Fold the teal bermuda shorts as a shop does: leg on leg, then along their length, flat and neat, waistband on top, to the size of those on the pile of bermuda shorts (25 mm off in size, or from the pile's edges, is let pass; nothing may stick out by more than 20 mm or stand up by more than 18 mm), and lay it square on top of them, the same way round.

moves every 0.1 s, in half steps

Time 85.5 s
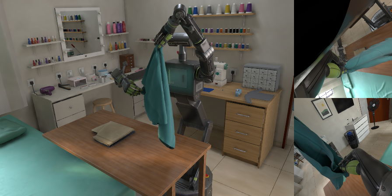C520 R486614602587546486484500401000t514548624i522555627m503543624r487547622l472549609e446626702 L516547588435574484492473404000t515455624i522447626m503452624r488454622l472451609e585557596

hold
hold
hold
hold
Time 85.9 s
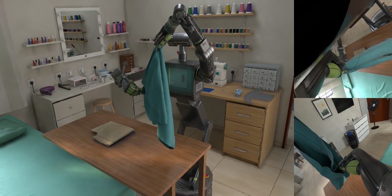C520 R486614602588546486484500401000t514548624i522555627m503543624r487547622l472549609e446626702 L516547588435574484492473404000t515455624i522447626m503452624r488454622l472451609e585557596

hold
hold
hold
hold
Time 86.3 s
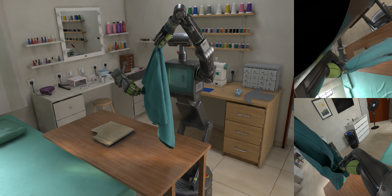C520 R486614602588546486485500401000t514548624i522555627m503543624r487547622l472549609e446626702 L516547588435574484492473404000t515455624i522447626m503452624r488454622l472451609e585557596

hold
hold
hold
hold
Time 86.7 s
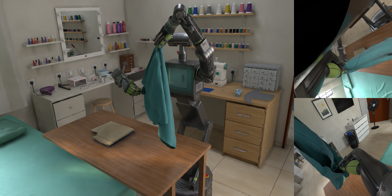C520 R486614602588546486485500401000t514548624i522555627m503543624r487547622l472549609e446626702 L516547588435574484492473404000t515455624i522447626m503452624r488454622l472451609e585557596

hold
hold
hold
hold
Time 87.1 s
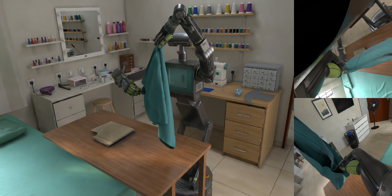C520 R486614602588546486485500401000t514548624i522555627m503543624r487547622l472549609e446626702 L516547588435574484492473404000t515455624i522447626m503452624r488454622l472451609e585557596

hold
hold
hold
hold
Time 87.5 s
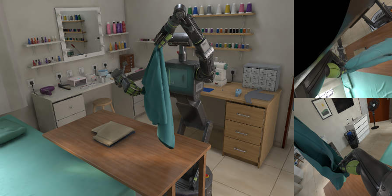C520 R486614602588546486485500401000t514548624i522555627m503543624r487547622l472549609e446626702 L516547588435574484492473404000t515455624i522447626m503452624r488454622l472451609e585557596

hold
hold
hold
R502496502500500502500t505532483i497476489m502495496 L504498502502498500500t507458472
R500496502500502504500t506538477i496472487m502493495 L504498500504494500500t507459473i496529485
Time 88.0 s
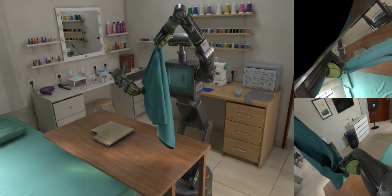C520 R486614602587547486484500401000t514548624i522555627m503543623r487547622l472549609e446626702 L516547588435575484494474404000t515455624i522447626m503452624r488454622l472451609e585557596

R498494504499504506500t506539476 L504498498506490501500t507459474i496528486m502511494
R495490506499504506500 L504500496506486499500t507460475
R493486507499506508500t506537477i495472486m501492495 L503500492508482499500
R489486509499508510500 L503502490512478499500t506460475i496527486
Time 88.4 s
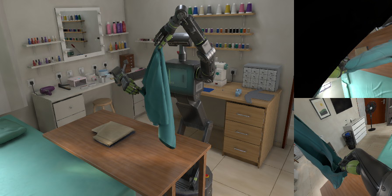C520 R484613603584552483480499402000t515552623i523555627m505544623r487547622l472549609e445624703 L516547586438576481505480402000t516455624i523447626m506451625r488454622l472451609e587558595

R487486509499510512500 L505502490514476497500
R489486507499508512500 L505502488514476497500t505461476m499511494
R489484507501508512500 L503502486514474497500
R489484505501510512500 L503504486514474497500
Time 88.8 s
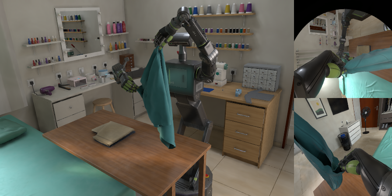C520 R481610604578559477474497403000t515552623i524556627m505544623r487547622l472549609e444620706 L517548583443579478523490403000t514455624i522447626m502452625r488455622l472451609e590560592

R489482505501510512500 L503504486514474499500r500499500e521508490
R487482507499510514500 L503504486514474499500
R487482507499508514500 L503504486514474499500
R489484505499508512500 L503506486514474497500
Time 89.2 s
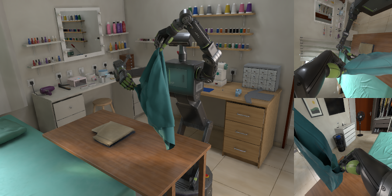C520 R477607605570566472469493405000t516552623i524556627m505544623r487547622l472549609e443616708 L517550580448582476541500409000t514455624i522447627m502453625r488454621l472451609e594562590

R490484503501510512500 L502506484514474497500
R488484503501510512500 L502506484514474499500
R488482503499510512500 L504506484514474499500
R490482501499510512500 L504506484514474497500
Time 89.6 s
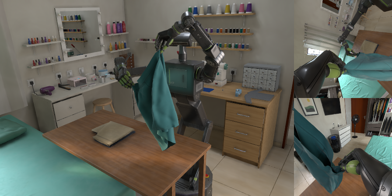C520 R474605604562571467462490408000t516552623i524556627m505544623r487547622l472549609e442612709 L517552576454585476558509419000t514455624i522447627m502453625r488454621l472451609e598564588

R492482501501508514500 L502506484514474497500
R490482501501508514500 L502508482514474497500
R490482501499510512500 L502508482514474499500e517504496
R490482501499510512500 L502508484514474499500
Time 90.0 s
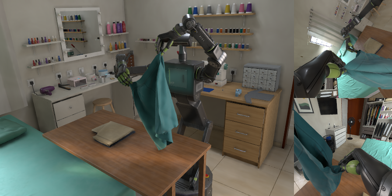C520 R471602604552577463457486411000t516552623i524556627m505544623r487547622l472549609e442608708 L517555571460588477573516433000t514455624i522447627m502453625r488454621l472451609e601566587

R490482499501510512500 L504508484514474499500
R492482499501508512500 L502508482514474499500
R492482497501508514500 L504508480514470501500
R492482497501510514500 L502510482512468505500
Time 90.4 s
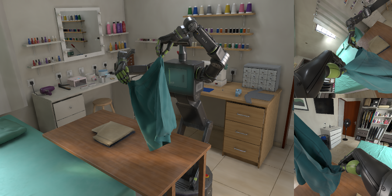C520 R468598603542582460453482413000t516553623i524556627m505544623r487547622l472549609e443604707 L518557567464591478585522452000t514455624i522447627m502453625r488454621l472451609e605567585

R492480497501510514500 L504510482509466507500
R492482497503510514500 L504512482509466509500
R490480495503510514500 L502512482509466509500e532508497
R490480495503510514500 L502514480509468507500e528504499
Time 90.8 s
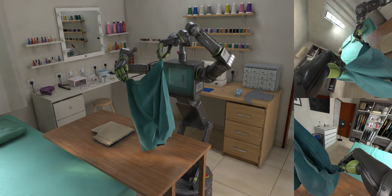C520 R466595601530586459449478417000t516553623i524556627m505544623r487547622l472549609e443600705 L518561562465590475592530476000t514455624i522447627m502453625r488454621l472451609e612570584

R490480495501510514500 L502512480507468507500e524504500
R490480495501510514500t505534478 L502514480507466509500e524504500
R489482493503510514500 L502514480509466509500
R489478493503510514500 L502514478509466509500
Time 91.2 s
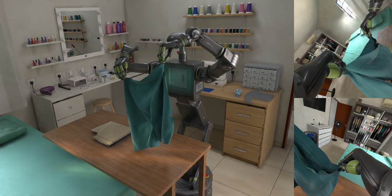C520 R463591599518589458446474420000t516553623i524556627m505544623r487547622l472549609e445595702 L518564557465590472593536501000t514455624i522447627m502453625r488454621l472451609e618571584

R489480493503510514500 L500516478509466507500
R489480493501510514500 L500518478509466507500
R489480491501510514500 L500516478509468507500
R489478493503510514500 L500518478509466509500
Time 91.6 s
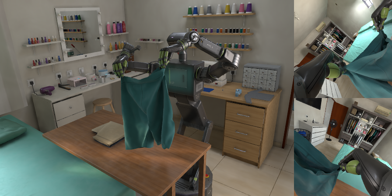C520 R460588597506591458443469424000t516553623i524556627m505544623r487547622l472549609e447591699 L518569551468590470588540526000t514454624i522447627m502453625r488454621l472451609e621571585

R489478491503510514500 L500518476509466509500
R489478491501510514500 L502518476509466507500
R489480489501510514500 L502518476509466507500e498492504
R489478489501510514500 L500520478509466507500e494490503
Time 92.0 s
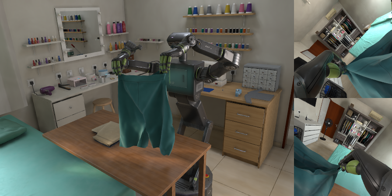C520 R457584594493591459441464428000t516553623i524556627m505544623r487547622l472549609e449586695 L518573545470590468576543550000t514454624i522446627m502453625r488454621l472451609e621571585

R489480491503508514500 L500520478509468507500e490494501
R491480491503508514500 L500520478507470507500e486496501
R493482491501508512500 L500516482505474507500
R492484495499508510500 L499510486506478505500
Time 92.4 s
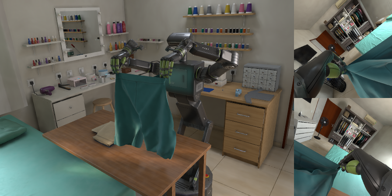C520 R454580591483591461441459431000t516553622i524556627m505544623r487547622l472549609e452583691 L518578541472590467562543566000t514454624i522446627m502453625r488454621l472451609e620570586

R494488499499504506500 L501506490504484502500
R494492501502502504500 L503504494502490502500
hold
L504498500500498500500
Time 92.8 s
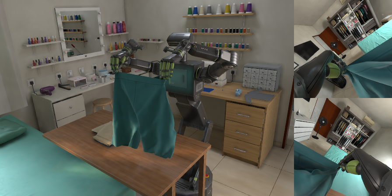C520 R454579590480590462441458431000t516553622i524556627m505544623r487547622l472549609e453581690 L518579539473590467557543570000t514454624i522447627m502453625r488454621l472451609e619569585

hold
hold
R497498506
R497498506500502500500
